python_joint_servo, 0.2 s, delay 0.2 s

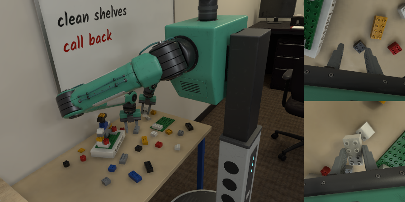R joints 74 34 -118 94 -118 44 -54, 561 -155 70, 18 15 -97, -76 -61 -23, 32. L joints 65 34 -104 111 58 -72 38, 434 109 112, 1 -1 -100, -73 -68 0, 44. Torso joints 773. Base. Camera -375 888 817, 58 -69 -43, -79 -62 -6
right.servo_j([1.289, 0.596, -2.051, 1.638, -2.068, 0.772, -0.940])
right.gripper.move(0.032)
left.servo_j([1.126, 0.592, -1.815, 1.935, 1.017, -1.265, 0.660])
left.gripper.move(0.044)
torso.move(0.773)
base.move(0.000, 0.000, 0.000)

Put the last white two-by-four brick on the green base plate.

right.servo_j([1.336, 0.702, -2.153, 1.760, -2.050, 0.687, -1.234])
right.gripper.move(0.022)
